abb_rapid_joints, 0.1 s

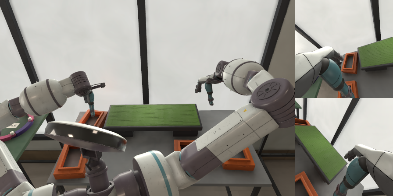R joints 57 138 -39 105 -31 38 153, 525 -681 353, 0 0 -100, 100 0 0, 119, tips 21 -14 152, 30 130 154, 6 130 155. L joints 143 29 -79 114 74 -98 82, 677 -39 365, 0 0 -100, -100 0 0, 119, tips 22 14 152, 30 -130 154, 6 -130 154. Torso joints 271. Base. Camera -333 -23 1065, 78 -27 -57, -36 -93 -4
T_ROB_R: MoveAbsJ [57.2,137.8,-39.4,105.0,-31.4,37.9,152.9], vmax, fine, tool0;
T_ROB_R: g_MoveTo 119.0;
T_ROB_R: Set_thumb [21.3,-13.5,151.9];
T_ROB_R: Set_index [30.0,129.6,153.6];
T_ROB_R: Set_middle [5.7,130.3,154.5];
T_ROB_L: MoveAbsJ [143.1,29.0,-78.8,113.9,74.0,-97.9,82.1], vmax, fine, tool0;
T_ROB_L: g_MoveTo 119.0;
T_ROB_L: Set_thumb [21.5,13.6,151.9];
T_ROB_L: Set_index [29.9,-129.7,153.6];
T_ROB_L: Set_middle [5.8,-130.2,154.5];
Set_torso [271.4];
Set_base [0.0,0.0,0.0];

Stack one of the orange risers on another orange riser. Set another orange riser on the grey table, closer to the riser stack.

T_ROB_R: MoveAbsJ [57.3,137.9,-39.4,105.1,-31.4,37.8,152.9], vmax, fine, tool0;
T_ROB_R: Set_index [30.0,129.5,153.6];
T_ROB_L: MoveAbsJ [143.1,29.1,-78.8,114.0,74.0,-97.9,82.1], vmax, fine, tool0;
Set_base [4.4,13.5,-3.7];
